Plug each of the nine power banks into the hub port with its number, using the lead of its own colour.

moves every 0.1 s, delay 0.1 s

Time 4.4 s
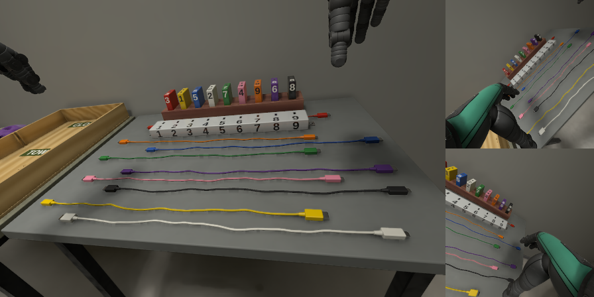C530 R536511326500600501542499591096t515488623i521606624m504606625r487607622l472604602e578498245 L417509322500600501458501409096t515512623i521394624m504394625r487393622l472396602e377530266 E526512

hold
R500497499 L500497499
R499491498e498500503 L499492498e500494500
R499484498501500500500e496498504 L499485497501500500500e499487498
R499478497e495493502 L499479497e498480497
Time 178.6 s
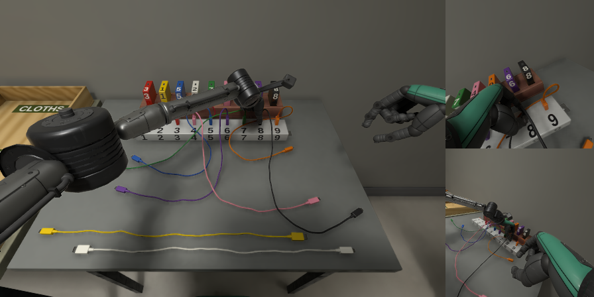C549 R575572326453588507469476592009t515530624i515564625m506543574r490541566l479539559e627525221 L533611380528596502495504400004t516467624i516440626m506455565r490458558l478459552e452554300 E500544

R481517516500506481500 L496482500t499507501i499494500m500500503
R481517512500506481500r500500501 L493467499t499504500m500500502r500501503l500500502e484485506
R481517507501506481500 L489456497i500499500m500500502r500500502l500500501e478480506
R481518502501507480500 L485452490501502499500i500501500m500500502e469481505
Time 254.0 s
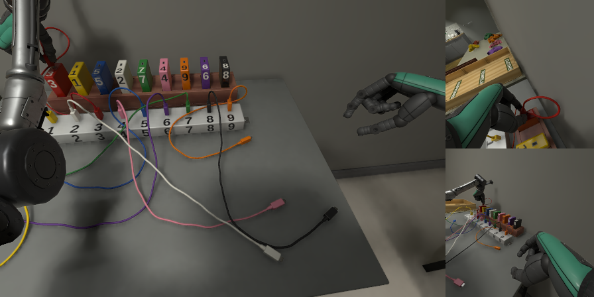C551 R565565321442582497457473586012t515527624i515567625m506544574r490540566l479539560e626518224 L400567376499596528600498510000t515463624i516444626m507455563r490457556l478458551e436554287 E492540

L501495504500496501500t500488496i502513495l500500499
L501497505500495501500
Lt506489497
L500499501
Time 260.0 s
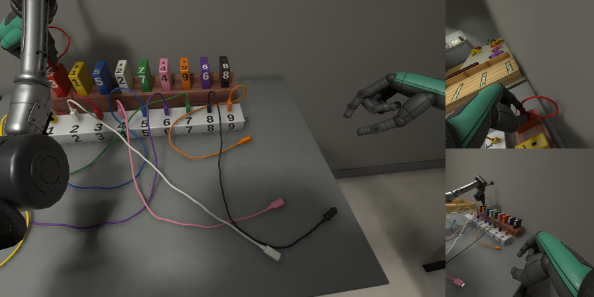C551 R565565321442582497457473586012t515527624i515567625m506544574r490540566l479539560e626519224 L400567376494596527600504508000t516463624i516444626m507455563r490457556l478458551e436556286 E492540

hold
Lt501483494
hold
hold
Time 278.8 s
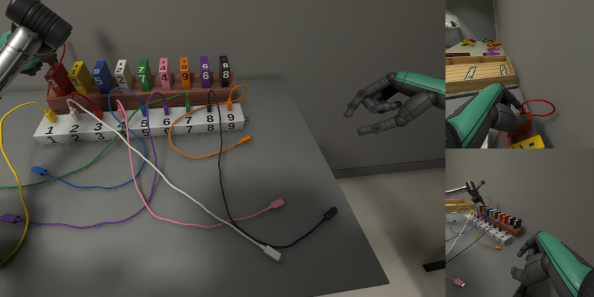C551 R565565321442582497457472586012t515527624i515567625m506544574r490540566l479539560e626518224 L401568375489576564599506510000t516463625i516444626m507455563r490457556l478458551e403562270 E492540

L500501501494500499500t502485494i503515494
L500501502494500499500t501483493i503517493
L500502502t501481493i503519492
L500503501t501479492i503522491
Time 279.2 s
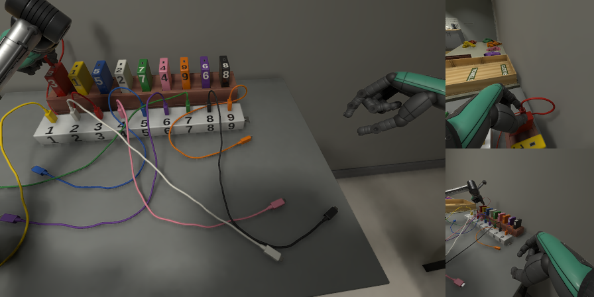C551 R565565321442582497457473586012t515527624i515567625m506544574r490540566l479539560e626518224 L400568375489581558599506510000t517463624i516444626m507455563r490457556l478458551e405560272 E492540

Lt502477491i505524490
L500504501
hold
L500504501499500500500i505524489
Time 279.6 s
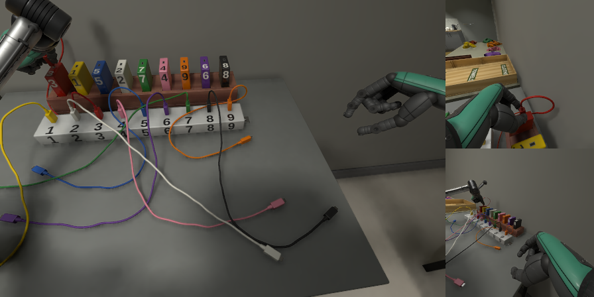C551 R565565321442582497457472586012t515527624i515567625m506544574r490540566l479539560e626518224 L400569375489581558599506510000t517462624i516443626m507455563r490457556l478458551e405560272 E492540

hold
hold
hold
L500500501
L500498501e498495501
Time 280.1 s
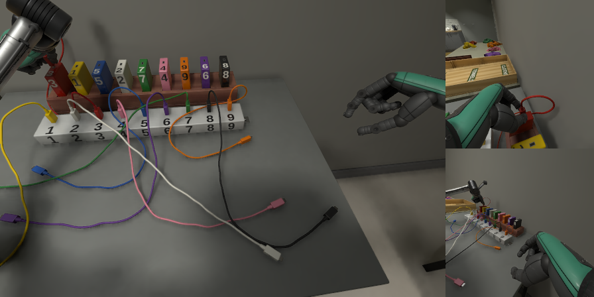C551 R565565321442582497457472586012t515527624i515567625m506544574r490540566l479539560e626518224 L400569375489581557599507510000t517462624i516444626m507455563r490457556l478458551e405560272 E492540

L500498501e498495500
Lt501481493i504521491
L500500499t500488496i503514495
Lt500490497i502512496
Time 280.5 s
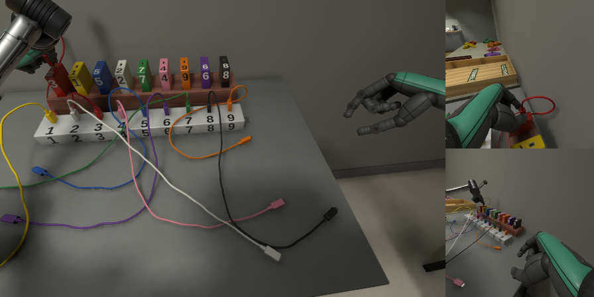C551 R565565321442582497457472586012t515527624i515567625m506544574r490540566l479539560e626519224 L400568375489581557599507510000t516463624i516444626m507455563r490457556l478458551e405559273 E492540

L500502500
L500504500t500489496
L500504500t500488496i502513495
L500504500t500485495i502515494
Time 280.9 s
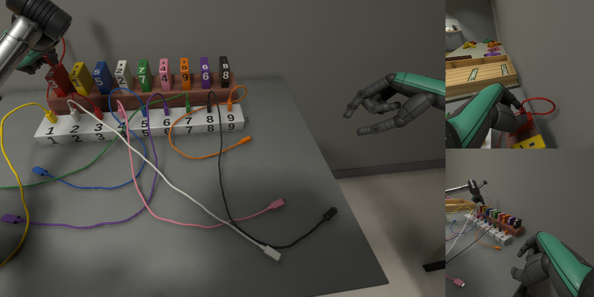C551 R565565321442582497457472586012t515527624i515567625m506544574r490540566l479539560e626519224 L400569375489581557599507510000t516463624i516443626m507455563r490457556l478458551e405559272 E492540

Lt501483494i503518493
Lt501481493i504519492
Lt501479492i504522491
Lt501477490i502524489
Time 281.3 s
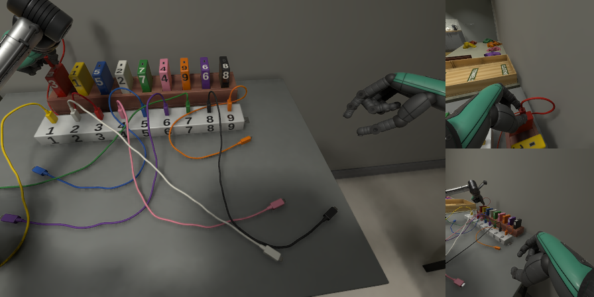C551 R565565321442582497457472586012t515527624i515567625m506544574r490540566l479539560e626519224 L400569375489581557599507510000t516462624i521444626m507455563r490457556l478458551e405559272 E492540

Li499524489
Lt505478491
Lt506480492i502523490
L499500500t506481493i503521491
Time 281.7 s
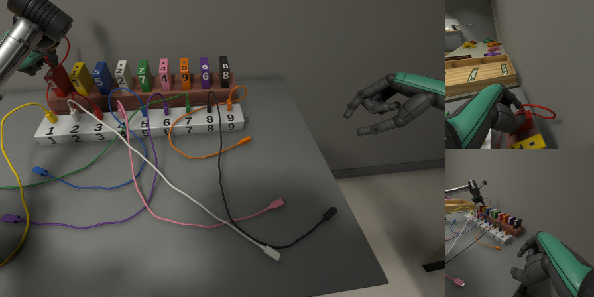C551 R565565321442582497457472586012t515527624i515567625m506544574r490540566l479539560e626519224 L400569375489581558599507510000t514462624i517444626m507455563r490457556l478458551e405559272 E492540

L499496500t505482493i503519492
L500495500t503483494i503518493
L501494500t502489496i502513495
Lt501493498i500508497
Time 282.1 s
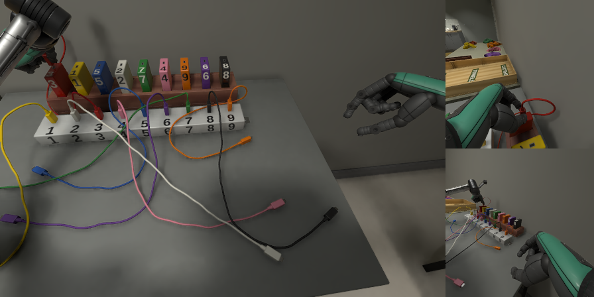C551 R565565321442582497457473586012t515527624i515567625m506544574r490540566l479539560e626518224 L400568375489582557599507510000t516463624i516444626m507455563r490457556l478458551e405559273 E492540

Lm500500501r500500501
Ll500500501
Lm500500502
hold
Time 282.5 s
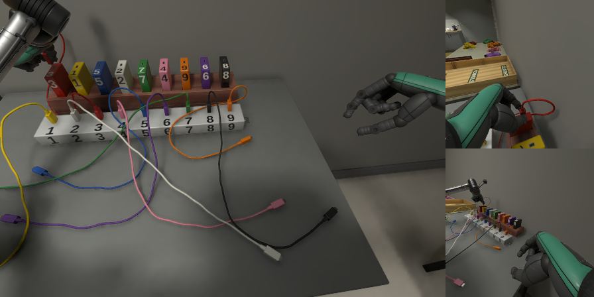C551 R565565321442582497457473586012t515527624i515567625m506544574r490540566l479539560e626519224 L401567375489581557599507510000t516464624i516443626m507455563r490457557l478458551e405559273 E492540

hold
L499501498503500499500
L498503498505501498500
L498505498504501498500
L499504499
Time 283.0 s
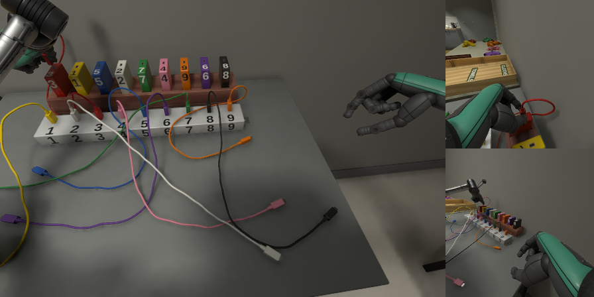C551 R565565321442582497457473586012t515527624i515567625m506544574r490540566l479539560e626519224 L400568375491580560599505509000t516464624i516443626m507455565r490457557l478458552e404560271 E492540

L500502498
L501501497
L500502497
L499502498
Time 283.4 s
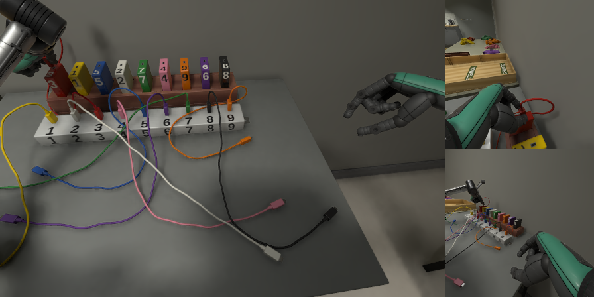C551 R565565321442582497457473586012t515527624i515567625m506544574r490540566l479539560e626519224 L400569374492579561600504509000t516464624i516443626m507455565r490457557l478458552e403561270 E492540

L499501499498500500500r500500501l501501501
L500501501497500500500t500490497i501509497l501501500
L500501503494500499500t500488496i502511496m500500499r500500499l501500500
L500501504493500499500t500490497i502510497l500499499
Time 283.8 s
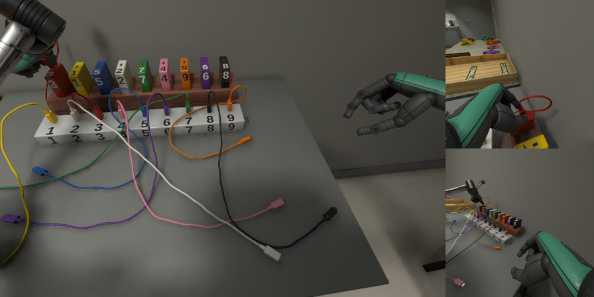C551 R565565321442582497457472586012t515527624i515567625m506544574r490540566l479539560e626519224 L400569374491580560600504509000t517464624i516443626m507455565r490457558l478459552e403561270 E492540

L500501503495500499500t500489496i502511496
L500503502t500487496i502513496m500500499
Lt500486495i502514495
L500504501499500500500t500485495i502516494
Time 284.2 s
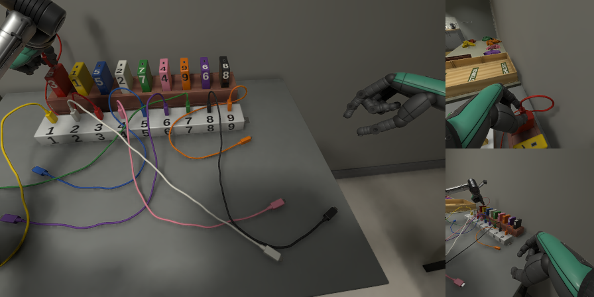C551 R565565321442582497457472586012t515527624i515567625m506544574r490540566l479539560e626519224 L400569375492584554600504509000t517463624i516443626m507455564r490457556l478458551e405559273 E492540

hold
L500503501t500486495i503516494
hold
hold
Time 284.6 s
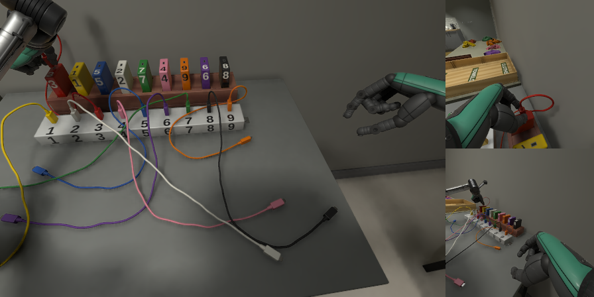C551 R565565322442582497457472586012t515527624i515567625m506544574r490540566l479539560e626519224 L400569375492584554600504509000t517463624i516443626m507455563r490457556l478458551e405559273 E492540

L500503501500502500500t500484494i503517493
L500503502500503500500
L499503502500505499500
L499503502499506499500
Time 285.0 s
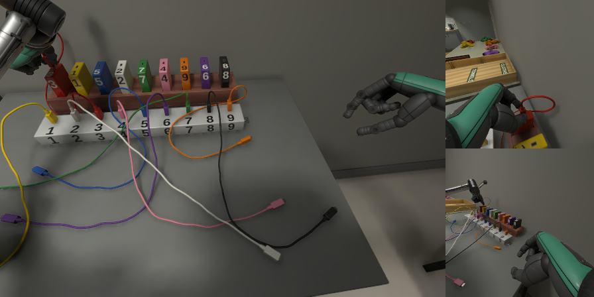C551 R565565322442582497457472586012t515527624i515567625m506544574r490540566l479539560e626519224 L400569375493584554600504507000t517462624i517443626m507455563r490457556l478458551e405559273 E492540

L500503501499501500500
L501503500500495500500
L500503501500496500500
L500503501500500500500
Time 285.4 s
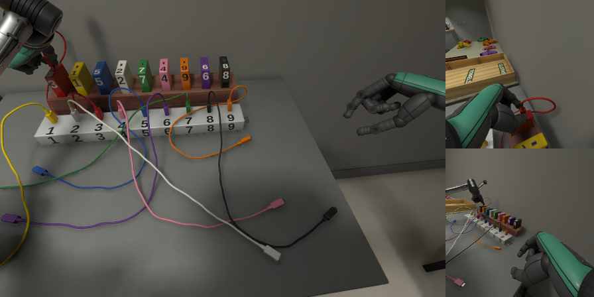C551 R565565322442582497457472586012t515527624i515567625m506544574r490540566l479539560e626519224 L400569375494584554600503507000t516462624i518443626m507455563r490457556l478458551e405559273 E492540

L499503501500502500500
hold
hold
hold
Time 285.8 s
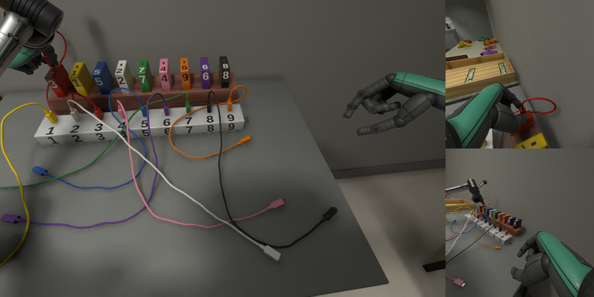C551 R565565322442582497457472586012t515527624i515567625m506544574r490540566l479539560e626519224 L400569375494584555600503505000t516462624i518443626m507455563r490457556l478458551e404559272 E492540

L500502500499498500500
L500502500499497500500
L499502500500497500500
hold
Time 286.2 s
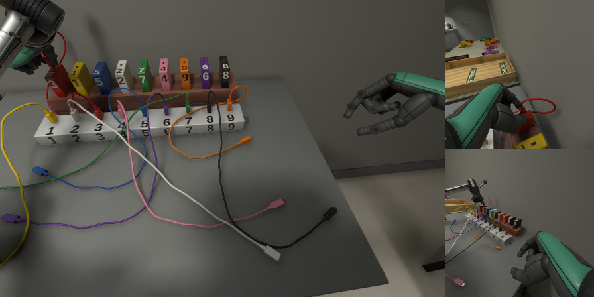C551 R565565321442582497457472586012t515527624i515567625m506544574r490540566l479539560e626519224 L400569375493584554600503507000t516462624i518443626m507455563r490457556l478458551e405559273 E492540

L499502500
L500502500
Lt502485494
L499503500
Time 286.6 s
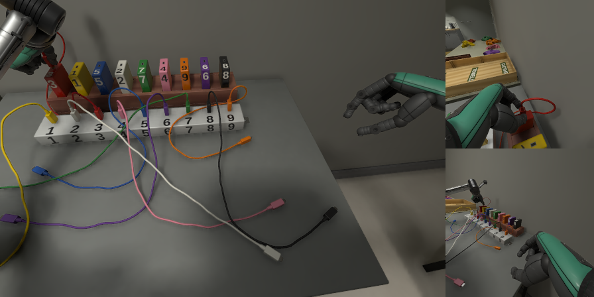C551 R565565321442582497457472586012t515527624i515567625m506544574r490540566l479539560e626519224 L400569375493584554600503508000t516462624i518443626m507455563r490457556l478458551e405559273 E492540

L499504500
L499505500
hold
hold
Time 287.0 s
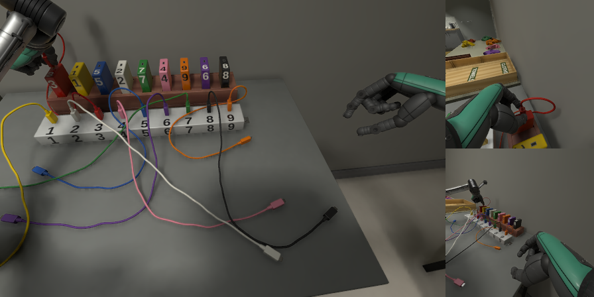C551 R565565322442582497457472586012t515527624i515567625m506544574r490540566l479539560e626519224 L400569375492584554600503508000t517463624i518444626m507455563r490457556l478458551e405559273 E492540

L500500501
L500497501500500500500
L499497501t502485495i501516494
Lt502490497i500512496l500500499
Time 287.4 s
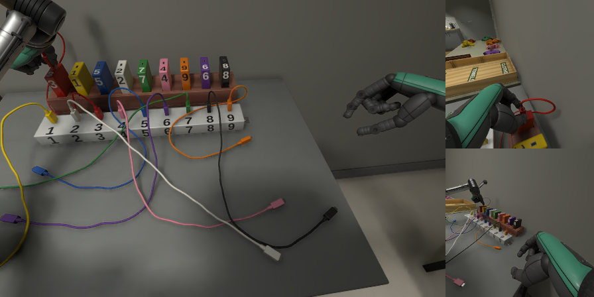C551 R565565321442582497457473586012t515527624i515567625m506544574r490540566l479539560e626519224 L400569375493584554600503508000t516463624i518444626m507455563r490457556l478458551e405559273 E492540

Lt502494499i500508498
Lm500500501l501500501
Lt501492498r500500501l501501501
hold
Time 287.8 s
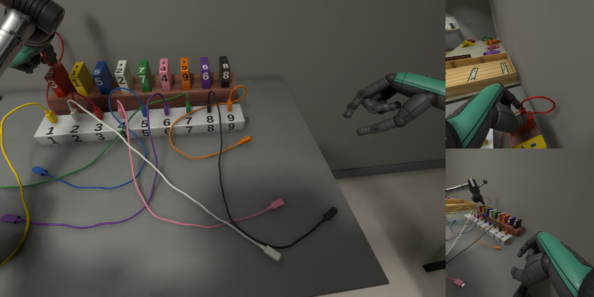C551 R565565321442582497457472586012t515527624i515567625m506544574r490540566l479539560e626519224 L400568375492584555600503509000t517464625i516443626m507455563r490457556l478458551e405559273 E492540

hold
L501500501497499502500
L502500501495498504500
L502500501496498503500
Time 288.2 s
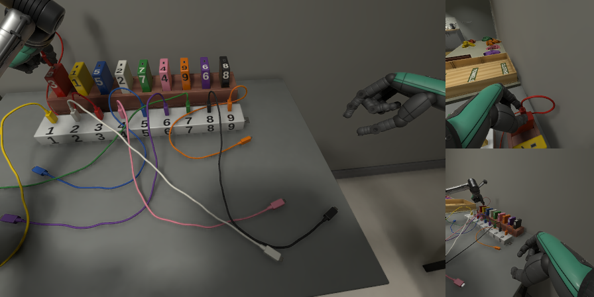C551 R565565321442582497457472586012t515527624i515567625m506544574r490540566l479539560e626519224 L400568375490585552599506509000t517464625i516443626m507455564r490457557l479459552e407558275 E492540

hold
hold
Lt500492498m500501501r500500501l500500501
hold
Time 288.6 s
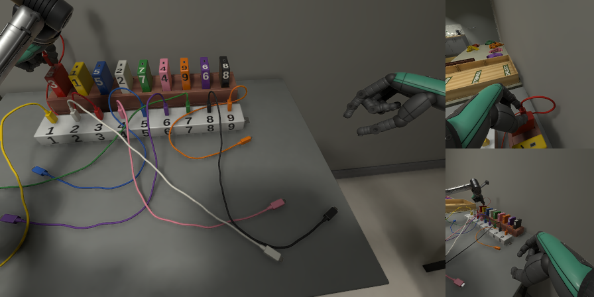C551 R565565321442582497457473586012t515527624i515567625m506544574r490540566l479539560e626519224 L400568375488586550599508510000t517464625i516443626m507455564r490457557l479459552e407557275 E492540

L500501500498501500500
L500501500497502499500
hold
Lt500491497i501510497
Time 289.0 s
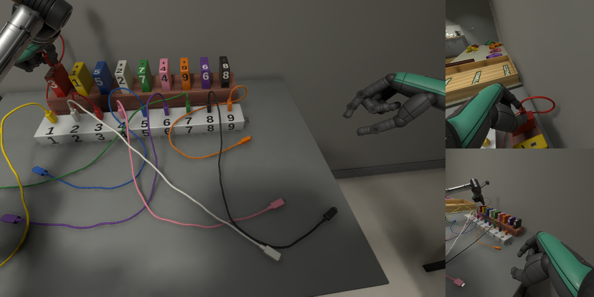C551 R565565321442582497457472586012t515527624i515567625m506544574r490540566l479539560e626519224 L400568375489587549599508509000t517463625i516443626m507456565r490457558l478459553e407557275 E492540

Lt500490497i501511496m500499499r499500499l500500499
Lt501488496i502513495r499500498l500499499
Lt500487496i502514495m500499498
L499500500499500500500t501485495i503516494
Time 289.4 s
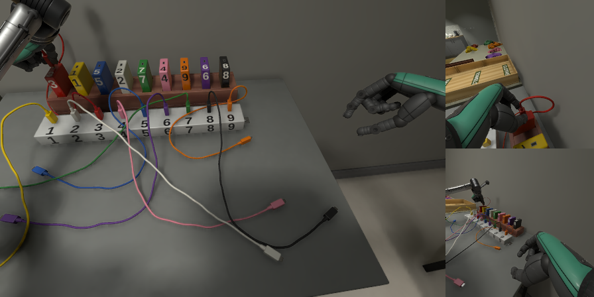C551 R565565321442582497457473586012t515527624i515567625m506544574r490540566l479539560e626519224 L400568375490587548599507508000t517463625i516443626m507455564r490457557l478458552e407557275 E492540

L499500501497501500500r500499499l500500499
L500499502495502500500
L500499501495501500500t500490497i502511496
Lt500493498i501508498l501500500
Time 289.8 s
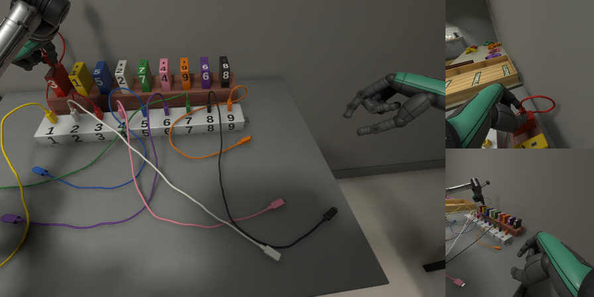C551 R565565321442582497457473586012t515527624i515567625m506544574r490540566l479539560e626519224 L400568375490589544599508506000t517463625i517443626m507455563r490457556l478458551e408555277 E492540

Lm500500501r500501501l501500501
Li500508497
Lm500501502r500501501l501501501
L500500500501499500500
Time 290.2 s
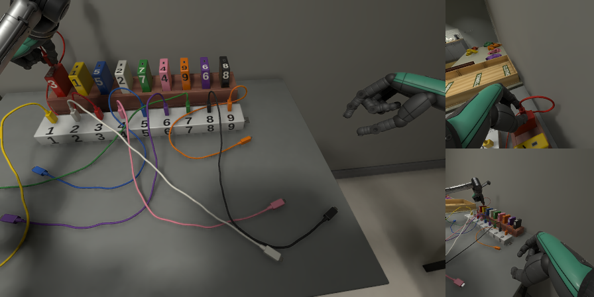C551 R565565321442582497457473586012t515527624i515567625m506544574r490540566l479539560e626519224 L400568375490590543599508507000t517463625i516443626m507455564r490458557l478458552e409555277 E492540

L501500499
L501500499500499500500
hold
hold
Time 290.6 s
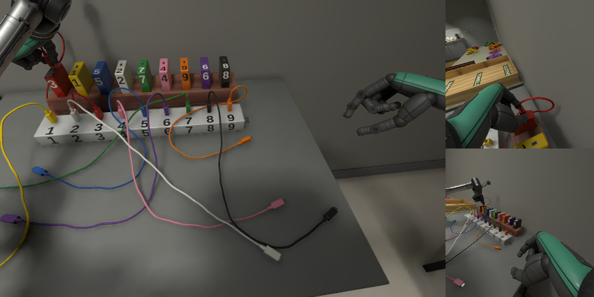C551 R565565321442582497457473586012t515527624i515567625m506544574r490540566l479539560e626519224 L400568375489589544599508508000t517463625i516443626m507456565r490458557l479459552e409555277 E492540

L500501499
L500502499
L500503499
L500504500t499491497i502510497
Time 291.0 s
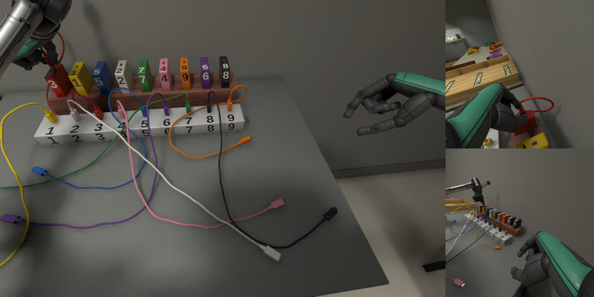C551 R565565321442582497457473586012t515527624i515567625m506544574r490540566l479539560e626519224 L400568375489589543599508508000t517463625i516443626m507456565r490458557l479459552e409555277 E492540

L500505500t499490496i502511496m500500499r500499500
L500505500t499488496i502513496r500499499l500499499
Lt499487496i502514495m500499498
Lt499486495i502515494
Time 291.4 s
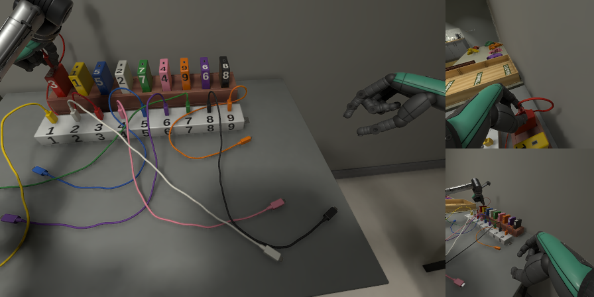C551 R565565322442582497457472586012t515527624i515567625m506544574r490540566l479539560e626519224 L400569375489589544599508508000t516463624i516443626m507456564r490457557l478459552e409556277 E492540

Lt500485495i503516494
hold
Lt500484494i503517494
L500504501t500483494i503518493
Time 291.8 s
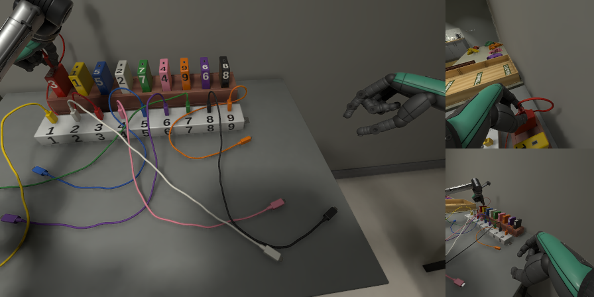C551 R565565322442582497457472586012t515527624i515567625m506544574r490540566l479539560e626519224 L400569375489589544599508508000t516463624i517443626m507455563r490457556l478458551e409556277 E492540

L499505502
Li502519492r500500499
L499504502
Le499497500
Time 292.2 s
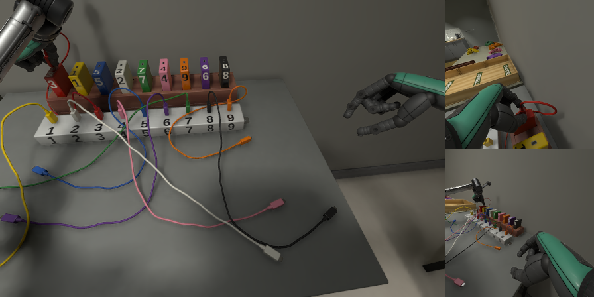C551 R565565322442582497457472586012t515527624i515567625m506544574r490540566l479539560e626519224 L400569375489589544599508508000t515462624i520444626m507455563r490457556l478458551e409556277 E492540

hold
Lt503483493
L499505501
hold
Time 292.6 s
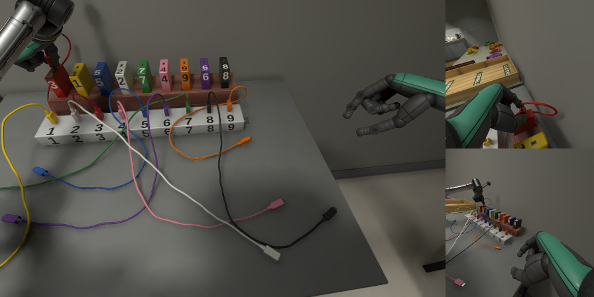C551 R565566322442582497457472586012t515527624i515567625m506544574r490540566l479539560e626519224 L400569376489589544599508508000t515462624i520444626m507455563r490457556l478458551e408555277 E492540

hold
L499504501500496500500
L499504501500492500500t504483494
L500504501499490500500
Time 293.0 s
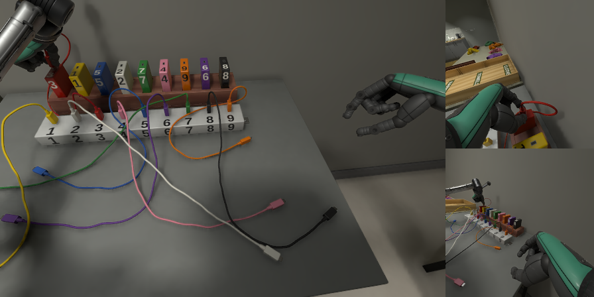C551 R565566322442582497457472586012t515527624i515567625m506544574r490540566l479539560e626519224 L400569376489589544599508510000t516462624i520444626m507455563r490457556l478458551e409555278 E492540

L500504501499490500500
L500504501499491500500
L499504501500493500500
L499504500500495500500
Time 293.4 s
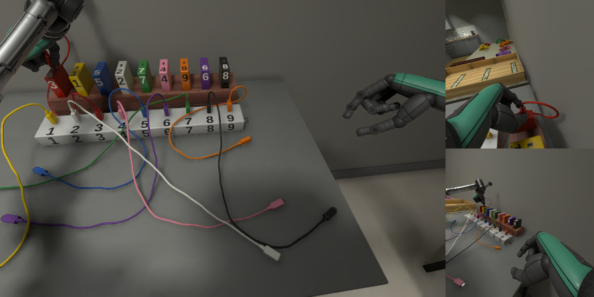C551 R565566322442582497457472586012t515527624i515567625m506544574r490540566l479539560e626519224 L400569376483589541597508523000t516463624i520444626m507455563r490457556l478458551e414553281 E492540

hold
Lt505483494
hold
hold
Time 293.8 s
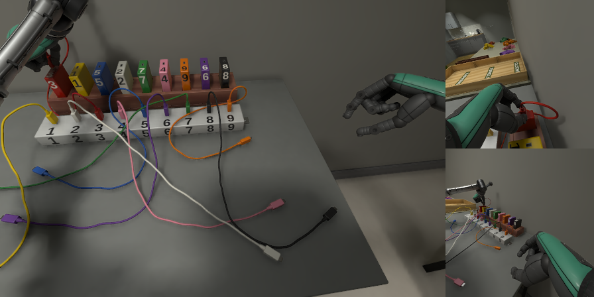C551 R565566322442582497457472586012t515527624i515567625m506544574r490540566l479539560e626519224 L400569375481589541596508527000t517463624i520444626m507455563r490457556l478458551e415552282 E492540

L499500500
L500496499t504484495i499517493
L500496500497502498500
L499497501494505496500t502489497i498512496
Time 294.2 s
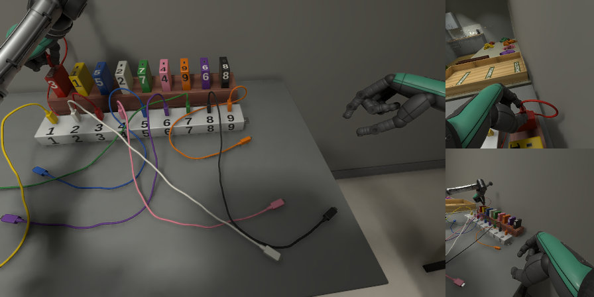C551 R565566322442582497457473586012t515527624i515567625m506544574r490540566l479539560e626519224 L401569375481590540596508527000t518463624i519444626m507455563r490457556l478458551e415552282 E492540

L499497501490507494500t500493498i499508498
L499497500488508492500t499492497i500508497m500500501r500500501l500500501
L499498501489507493500i501508497
L499499501492506494500t499492497m500501502
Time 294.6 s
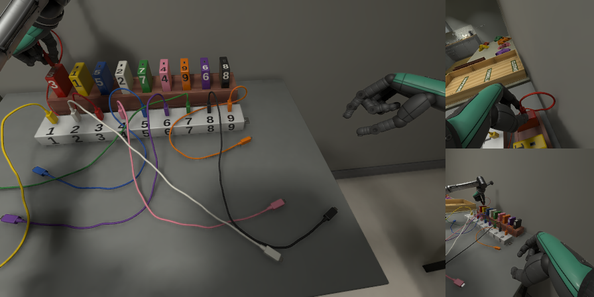C551 R565566322442582497457472586012t515527624i515567625m506544574r490540566l479539560e626519224 L400568375491595530598504518000t518464625i516443626m507455563r490457556l478458551e416548283 E492540

hold
L499499500498501499500
hold
hold
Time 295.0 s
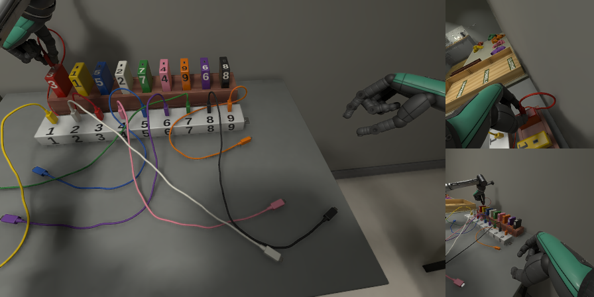C551 R565566322442582497457473586012t515527624i515567625m506544574r490540566l479539560e626519224 L400568375497597522599500512000t517464624i516443626m507456565r490457557l478458552e417545285 E492540

Lt499492498r500501501l501501501
hold
L500500499501500500500
L500500499503502502500
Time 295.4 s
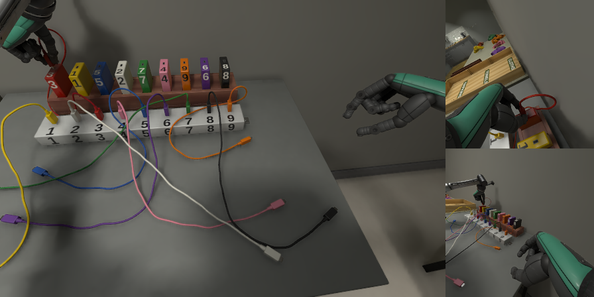C551 R565566322442582497457473586012t515527624i515567625m506544574r490540566l479539560e626519224 L400568375497597522599500512000t516464624i516443626m507456565r490458558l478459552e418545285 E492540

L500500499505503504500
L499501499507505506500
L499501499508506506500
L500501499508506506500
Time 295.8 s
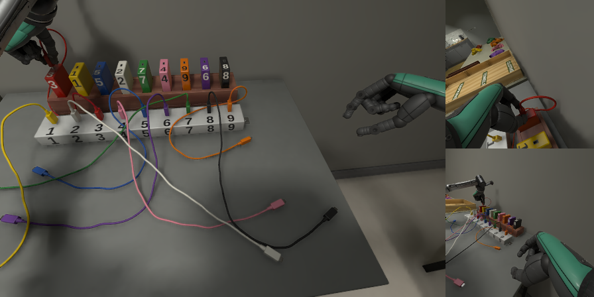C551 R565566322442582497457473586012t515527624i515567625m506544574r490540566l479539560e626519224 L400568375493595530600505507000t516464625i516443626m507456565r490458558l478459553e412551281 E492540

L500500499507505505500
hold
hold
hold
